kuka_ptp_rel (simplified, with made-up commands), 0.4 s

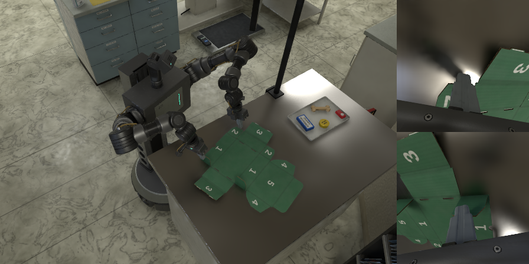R joints 137 30 -106 114 -66 23 87, 502 -144 89, 30 21 -93, -95 -2 -31, 0. L joints 134 27 -113 122 -69 14 94, 496 187 15, 31 1 -95, 95 2 31, 0. Torso joints 615. Base. Camera 1059 -792 1423, -40 45 -80, 75 66 -1

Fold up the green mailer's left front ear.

R: PTP_REL {A1 -5.74, A2 0.56, A3 -2.57, A4 5.75, A5 4.15, A6 -9.16, A7 3.31}
R: GRIP(0.4)
L: PTP_REL {A1 0.05, A2 -0.10, A3 0.08, A4 0.19, A5 -0.01, A6 -0.03, A7 0.28}
L: GRIP(0.3)
